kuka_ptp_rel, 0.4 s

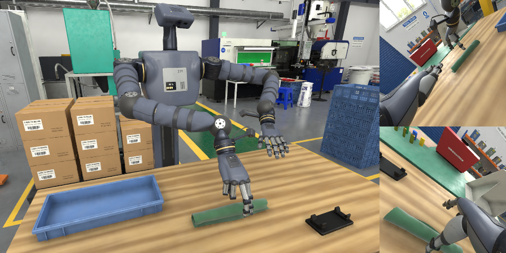R joints 73 7 -87 60 41 -65 68, 690 -5 899, 0 0 -100, 100 -8 0, 96, tips 22 -8 124, 24 107 124, 6 108 125, -10 40 72, -22 39 64. L joints 64 70 -89 115 36 -27 46, 529 242 916, 23 -12 -97, -86 45 -26, 29, tips 55 -104 74, 27 -144 97, 4 -153 102, -18 -144 97, -40 -123 85. Torso joints 731. Base. Camera 1129 -337 1310, -87 36 -33, 38 93 0

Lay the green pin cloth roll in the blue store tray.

R: PTP_REL {A1 -1.58, A2 0.48, A3 -0.62, A4 1.99, A5 -1.89, A6 -0.15, A7 2.26}
R: GRIP(74.5)
R: SET_thumb({thumb_x -5.7, thumb_y 15.6, thumb_z 0.8})
R: SET_index({index_x -0.1, index_y -15.9, index_z 0.7})
R: SET_middle({middle_x 0.1, middle_y -13.6, middle_z 0.1})
R: SET_ring({ring_x -0.2, ring_y 0.6, ring_z -3.9})
R: SET_little({little_x 0.5, little_y 0.0, little_z -3.4})
